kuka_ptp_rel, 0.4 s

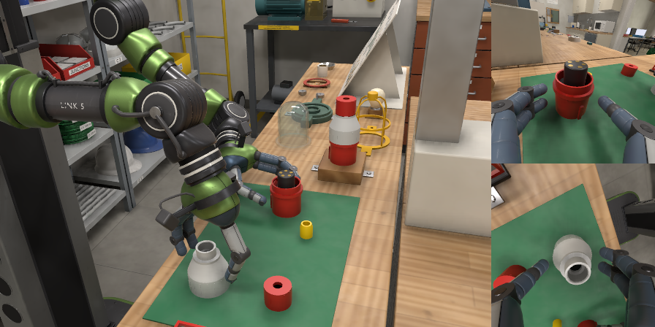R joints -5 2 89 -13 -62 -155, 512 -196 51, -14 4 -99, -95 29 14, 71, tips 0 -44 146, 12 45 147, -12 43 147. L joints -4 -2 59 96 -61 -22, 535 46 36, 88 -41 -26, -42 -91 0, 73, tips 0 45 146, 12 -45 147, -12 -45 147. Torso joints 828. Camera 789 -666 492, -36 81 -46, 92 38 -5

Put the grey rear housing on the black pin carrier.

R: PTP_REL {A1 0.18, A2 0.13, A3 -2.59, A4 0.08, A5 2.58, A6 0.51}
R: GRIP(56.8)
R: SET_thumb({thumb_x 0.0, thumb_y 5.6, thumb_z 0.0})
R: SET_index({index_x 0.0, index_y -5.2, index_z 0.0})
R: SET_middle({middle_x 0.0, middle_y -5.4, middle_z 0.0})
L: PTP_REL {A1 -0.77, A2 2.85, A3 -4.89, A4 1.65, A5 0.37, A6 -2.44}
L: GRIP(58.4)
L: SET_thumb({thumb_x 0.0, thumb_y -5.7, thumb_z 0.0})
L: SET_index({index_x 0.0, index_y 5.5, index_z 0.0})
L: SET_middle({middle_x 0.0, middle_y 5.4, middle_z 0.0})
